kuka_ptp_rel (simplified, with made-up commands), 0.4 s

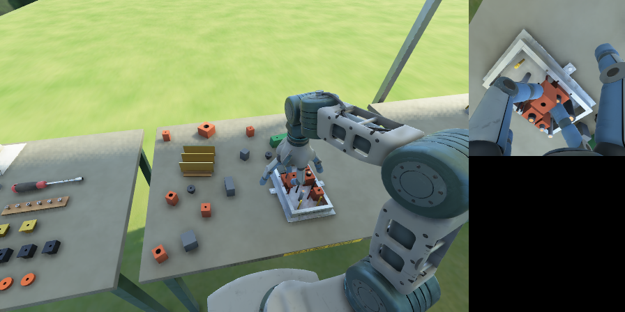R joints 88 -102 9 103 15 69 1, 413 -123 113, 0 -9 -100, 100 -1 0, 24, tips 0 -21 156, 98 0 155, 0 22 156, -98 0 156. Torso joints 529. Base. Camera 19 147 653, 69 -14 -71, -20 -98 0

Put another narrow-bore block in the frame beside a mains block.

PTP_REL {A1 0.45, A2 -0.21, A3 0.67, A4 1.21, A5 -1.13, A6 -1.84, A7 0.97}
GRIP(9.5)
